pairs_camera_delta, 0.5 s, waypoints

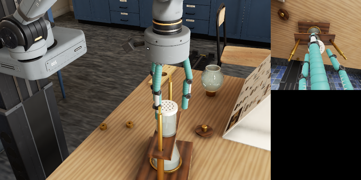R 79 38 725, 5 85 52, 50 43 -75, 76. Camera 638, -6 -85 -52

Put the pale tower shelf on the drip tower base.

position x=-1 y=-19 z=-5 rotation rx=-0.6 ry=+0.5 rz=-0.7
